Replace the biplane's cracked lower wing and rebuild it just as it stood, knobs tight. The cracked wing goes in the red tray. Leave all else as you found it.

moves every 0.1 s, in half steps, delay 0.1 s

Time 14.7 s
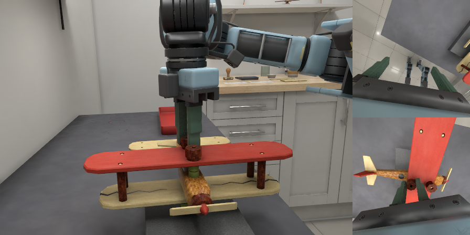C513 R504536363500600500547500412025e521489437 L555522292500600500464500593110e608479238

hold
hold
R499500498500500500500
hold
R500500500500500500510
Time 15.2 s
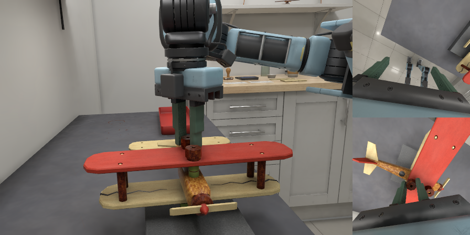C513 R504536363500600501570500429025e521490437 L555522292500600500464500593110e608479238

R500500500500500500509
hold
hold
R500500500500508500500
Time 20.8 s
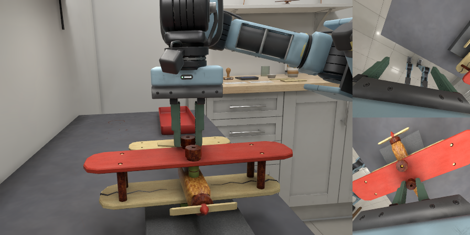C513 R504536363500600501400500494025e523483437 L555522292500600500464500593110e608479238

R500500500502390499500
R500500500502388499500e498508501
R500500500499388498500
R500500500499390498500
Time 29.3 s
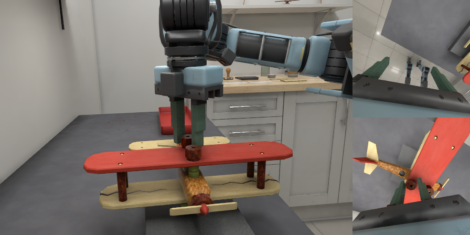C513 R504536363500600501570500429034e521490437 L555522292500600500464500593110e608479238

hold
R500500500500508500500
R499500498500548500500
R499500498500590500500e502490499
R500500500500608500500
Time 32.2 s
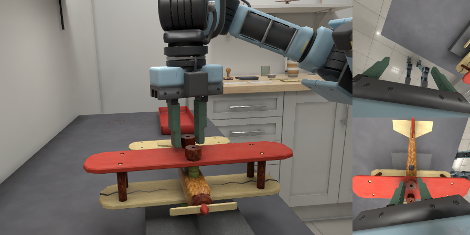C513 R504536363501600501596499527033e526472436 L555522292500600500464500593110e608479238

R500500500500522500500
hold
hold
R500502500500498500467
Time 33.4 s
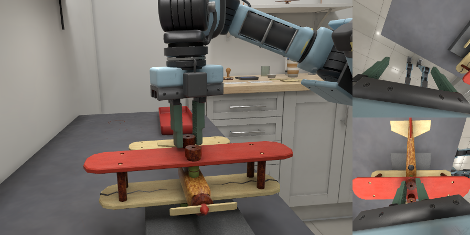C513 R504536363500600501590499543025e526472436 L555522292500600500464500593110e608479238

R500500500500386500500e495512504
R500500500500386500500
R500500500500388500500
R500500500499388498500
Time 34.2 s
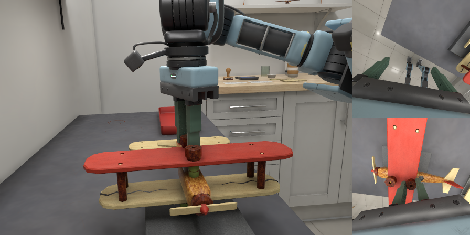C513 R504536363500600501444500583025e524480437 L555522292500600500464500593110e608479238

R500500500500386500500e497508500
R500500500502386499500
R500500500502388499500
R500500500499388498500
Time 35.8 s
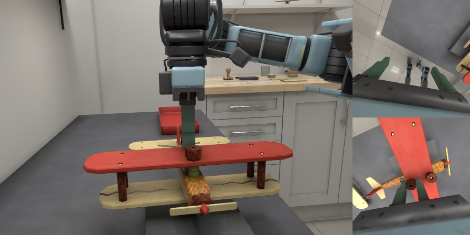C513 R504536363500600501499501400025e522488437 L555522292500600500464500593110e608479238

R500500500500500500500
hold
R500500500500526500500
R500500500500570500500
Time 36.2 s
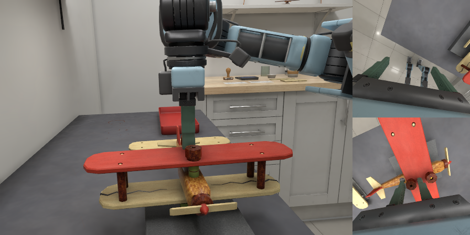C513 R504536363500600501497501400033e522488437 L555522292500600500464500593110e608479238

R500500500500602500500e503490503
R500500500500612500500
R500500500500612500500
R500500500500612500500e503488500
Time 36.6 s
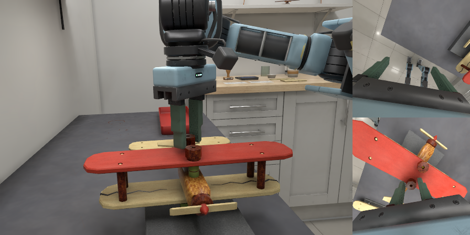C513 R504536363500600501429501430033e522486437 L555522292500600500464500593110e608479238

R500498500501612502500
R500498500501612502500e506480500
R500502500498612501500
R500500500498614501500
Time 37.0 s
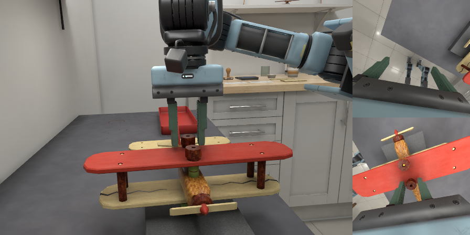C513 R504536363500600501400500507033e523483437 L555522292501600500464500593110e608479238

R500500500500612500500
R500500500500612500500
R500500500500612500500e505482496
R500500500500614500500
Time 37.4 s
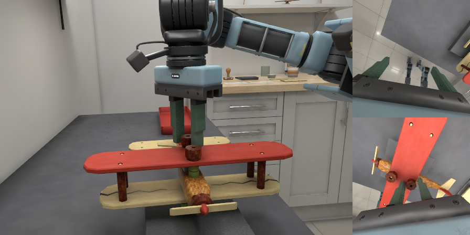C513 R504536363500600500440500580033e523481437 L555522292500600500464500593110e608479238

R500498500501612502500
R500500500500612500500
R500500500500612500500e506482498
R500500500500614500500
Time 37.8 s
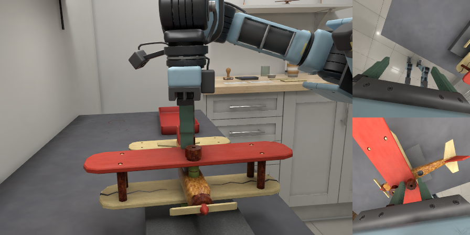C513 R504536363500600500511500599033e524478437 L555522292500600500464500593110e608479238

R500500500500614500500
R500500500500612500500e507480496
R500500500501612502500
R500498500501612502500
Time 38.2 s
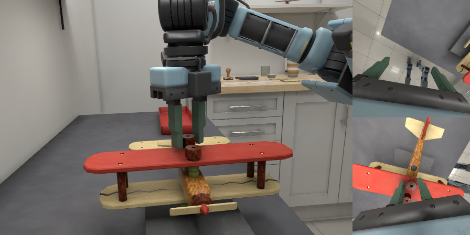C513 R504536363500600500588500548033e526474436 L555522292501600500464500593110e608479238

R500500500500588500500
R500500500500540500500
R500500500500510500500
R500500500
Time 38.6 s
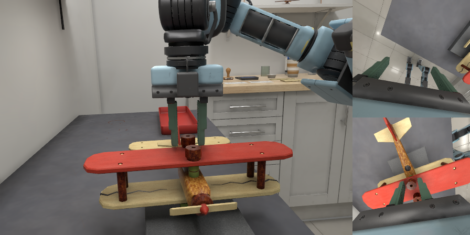C513 R504536363500600501600500499033e527471435 L555522292500600500464500593110e608479238

hold
R500500500500500500467
hold
hold
hold
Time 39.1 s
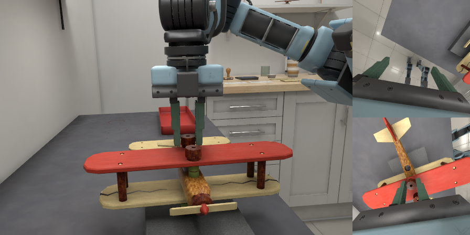C513 R504536363500600501600500499025e527471435 L555522292500600500464500593110e608479238

R500500500500474500500
R500500500500428500500e497508503
R500500500500396500500
R500500500500388500500
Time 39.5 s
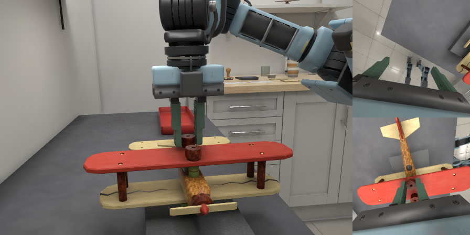C513 R504536363500600501597500524025e527472436 L555522292500600500464500593110e608479238

R500500500502386499500
R500498500502388499500e494516502
R500498500500388497500
R500498500500388497500e496512501
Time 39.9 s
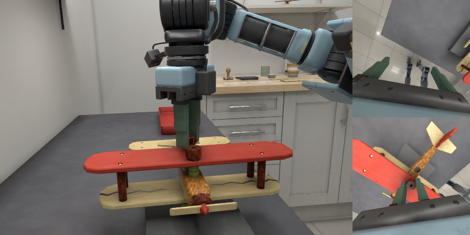C513 R504536363500600501545499589024e525476436 L555522292500600500464500593110e608479238

R500498500500386500500
R500498500500388500500
R500498500500388500500
R500498500500386500500e497512503
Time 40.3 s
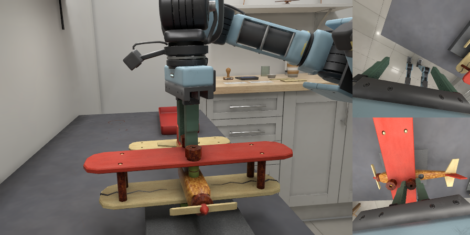C513 R504536363500600501462499593024e524480437 L555522292500600500464500593110e608479238

R500498500500386500500
R500498500500388500500
R500496500500388500500e497510500
R500496500500388500500
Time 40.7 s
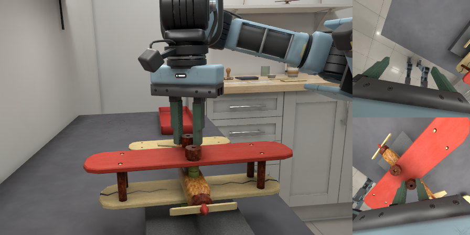C513 R504535363500600501405500532024e523483437 L555522292500600500464500593110e608479238

R500496500500386500500e499504498
R500496500502386499500
R500496500502386499500
R500496500499388498500
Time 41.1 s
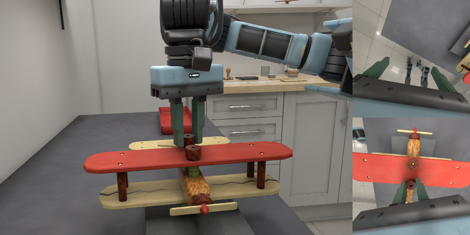C513 R504535363500600501409500458024e522485437 L555522292500600500464500593110e608479238

R500496500499388498500e498508501
R500496500500388500500
R500496500500386500500
R500496500502386499500
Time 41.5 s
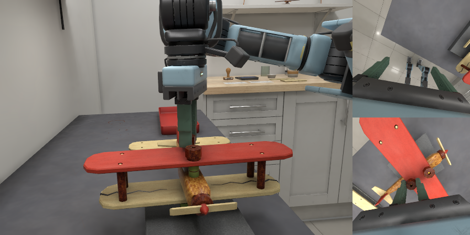C513 R504535363500600500472500404024e522488437 L555522292500600500464500593110e608479238

R500498500502414499500e499502496
R500502500500458500500
hold
hold
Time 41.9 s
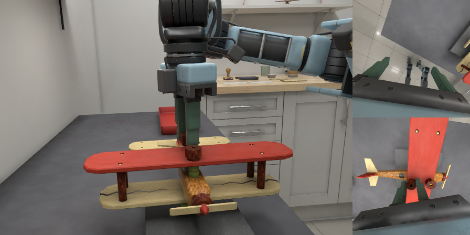C513 R504535363500600501542500409024e521489437 L555522292500600500464500593110e608479238

hold
R502482499
R503466500500502500500
R508472509500516500500
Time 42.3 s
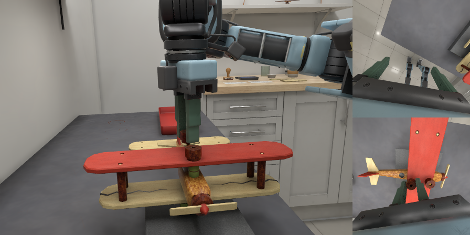C513 R504532363500600500542500409024e521488437 L555522292501600500464500593110e608479238

R514490519500534500500
R523506533500558500500
R534518545500580500500e512498550
R539526551500592500500e516498558
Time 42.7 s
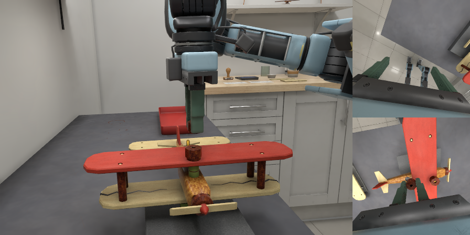C513 R508531369500600500509500400024e523487441 L555522292500600500464500593110e608479238

R540526552500598500500e517506559
R542526554500600500500e520504557
R542526554499600498500
R542526554499598498500
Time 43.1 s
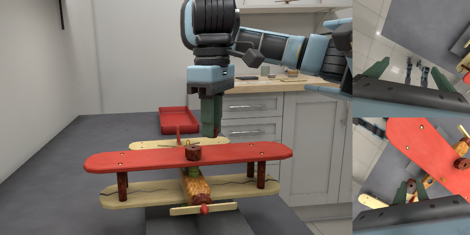C513 R517537380499600500440500420024e527487454 L555522292501600500464500593110e608479238

R540526555502600499500
R540526555502600499500e529508554
R540526552500600500500e532510555
R542526554500600500500e536512556
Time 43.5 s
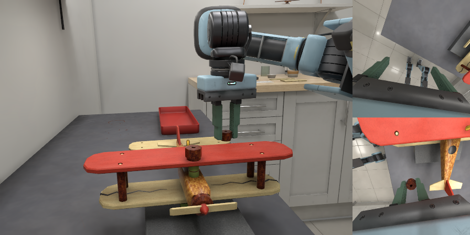C513 R526543392500600500401500484024e532490467 L555522292500600500464500593110e608479238

R540528552500600500500e536514551
R534532545500598500500
R529542536500598500500
R518556524500600500500
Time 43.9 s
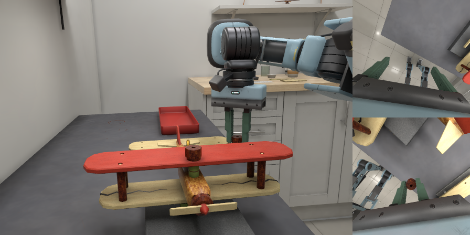C513 R535550403500600500417500556024e540493478 L555522292500600500464500593110e608479238

R508566512500598500500e506522510
R503564503499586498500e498518501
R500556500500572500500e496516495
R500542500500546500500
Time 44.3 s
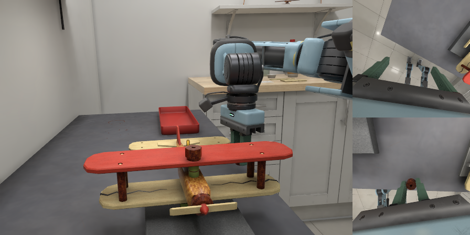C513 R537563405500600500471500596024e542498481 L555522292500600500464500593110e608479238

R500530500500522500500
R500514500500508500500
R500504500
hold
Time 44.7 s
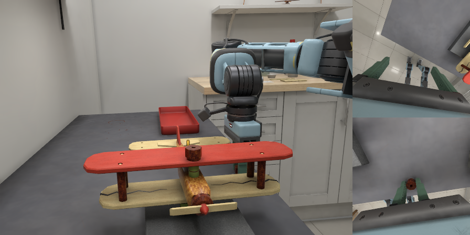C513 R537568405500600500487500599024e541501481 L555522292500600500464500593110e608479238

hold
R500504500500500500512
hold
hold
hold
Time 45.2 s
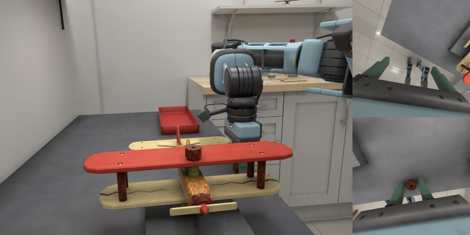C513 R537569405500600500488500599036e541501481 L555522292500600500464500593110e608479238

R500490500
R500476500
R500462500
R499450498
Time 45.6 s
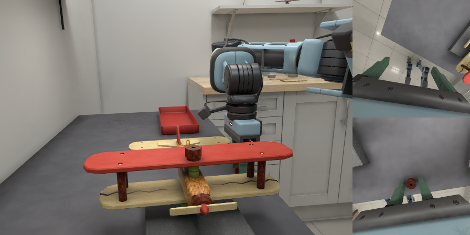C513 R537566405500600500488500599036e542500481 L555522292500600500464500593110e608479238

R496432493500504500500
R491412484500510500500
R481406466500520500500e480450467
R468412445502534499500
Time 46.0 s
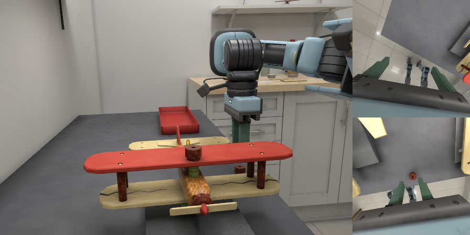C513 R536551404500600500491500600036e542495480 L555522292500600500464500593110e608479238

R460430426502546499500
R451452413500554500500
R446468404500558500500
R443478401500560500500e463464400
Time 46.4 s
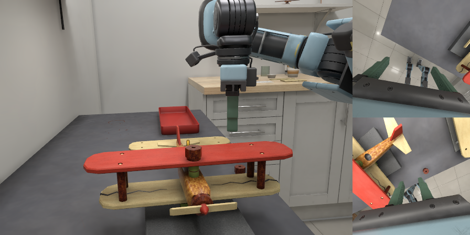C513 R529537391500600500518500598036e532484465 L555522292500600500464500593110e608479238

R446482401500562500500
R444480403498562501500
R447482409498558501500
R452486417498552501500
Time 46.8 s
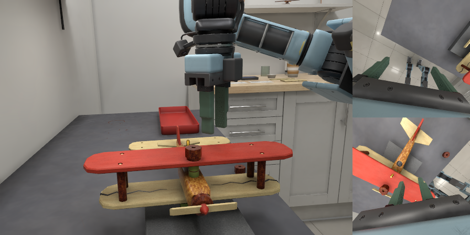C513 R515531366501600500565499576036e526477442 L555522292500600500464500593110e608479238

R462490435500540503500
R473494457501526502500
R486496478500516500500
R493500492
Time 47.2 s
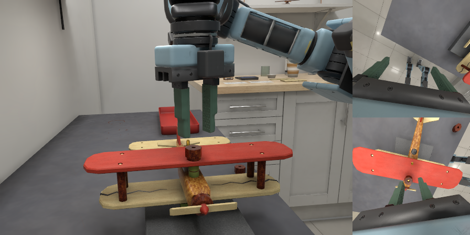C513 R506528352500600501585499552036e524475426 L555522292500600500464500593110e608479238

hold
hold
R500500500
R500510500
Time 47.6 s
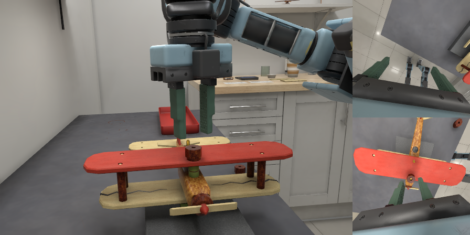C513 R506528351501600500587499549036e524475425 L555522292500600500464500593110e608479238

R498526501
R498538501
R500540500
R500530500
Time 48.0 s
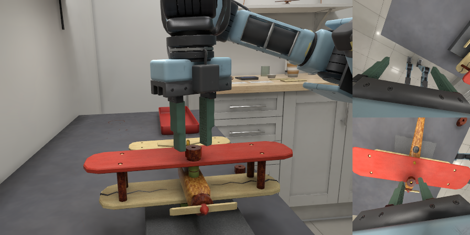C513 R505534351500600500587499550036e523478425 L555522292500600500464500593110e608479238

hold
R500502500
R500500500498500501464
hold
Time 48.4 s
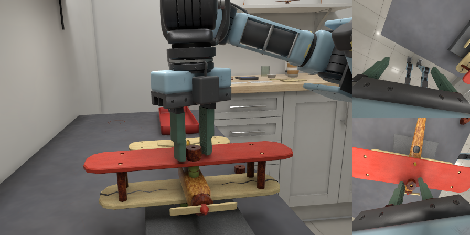C513 R505537351500600500587500550036e523479425 L555522292500600500464500593110e608479238

hold
hold
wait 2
R500500500500454500500
R500500500500406500500e497506497
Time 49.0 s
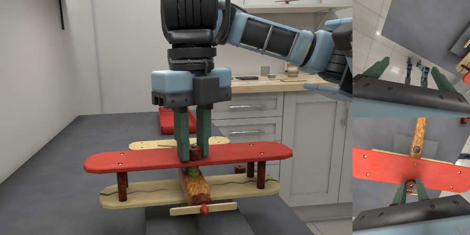C513 R505537351500600500587500549025e523479426 L555522292500600500464500593110e608479238

R500500500500392500500
R500500500501390502500
R500500500501390502500
R501500502500390500500
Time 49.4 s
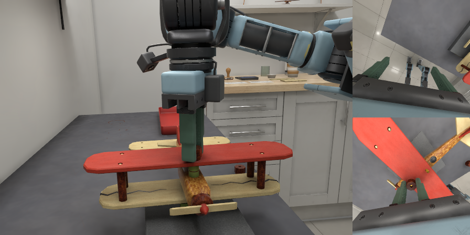C513 R505537351500600500539500592025e522482426 L555522292500600500464500593110e608479238

R501500502500388500500
R501500502500390500500e497508497
R501500502500390500500
R501500502501390502500
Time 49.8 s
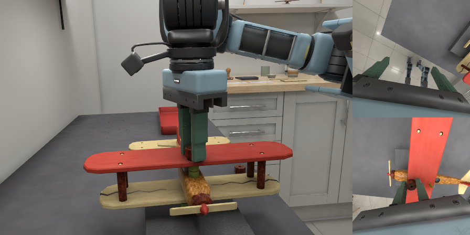C513 R505537351500600500448500585025e521485426 L555522292501600500464500593110e608479238

R501500502501390502500
R500500503500390500500e498506501
R500500503500390500500
R500500503501390502500
